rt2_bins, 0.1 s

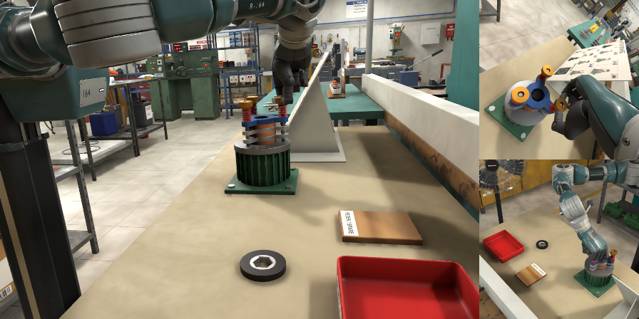R 534 -61 165, -1 -1 -100, -6 100 -1, 9, tips 14 30 106, 18 64 107, 6 44 66, -10 40 58, -21 40 53. Base. Camera 484 -772 264, -6 96 -28, 100 5 -7

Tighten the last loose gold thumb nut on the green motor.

0 128 128 128 128 129 98 255 128 127 129 127 129 129 128 128 128 128 128 128 128 128 128 128 128 128
